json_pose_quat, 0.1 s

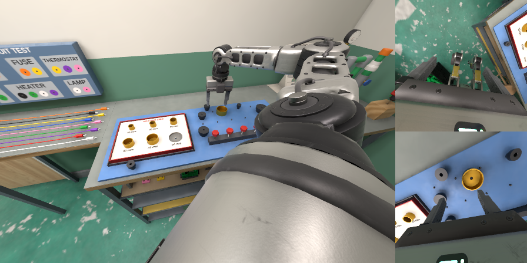R 340 -559 853, 0 0 -100, -77 -64 0, 75. L 360 136 1057, 0 0 -100, 0 -100 0, 110. Base. Head -53 46. Camera 88 -65 1215, 42 -56 -72, -80 -60 0
{"right": {"position": [0.340, -0.559, 0.853], "rotation": [0.001, -0.904, 0.427, 0.002], "gripper": 0.075}, "left": {"position": [0.360, 0.136, 1.057], "rotation": [0.000, 1.000, 0.000, 0.000], "gripper": 0.110}, "base": [0.000, 0.000, 0.000], "head": [-0.931, 0.800]}

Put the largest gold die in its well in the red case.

{"right": {"position": [0.329, -0.587, 0.854], "rotation": [-0.001, -0.893, 0.450, -0.002]}, "head": [-0.929, 0.800]}
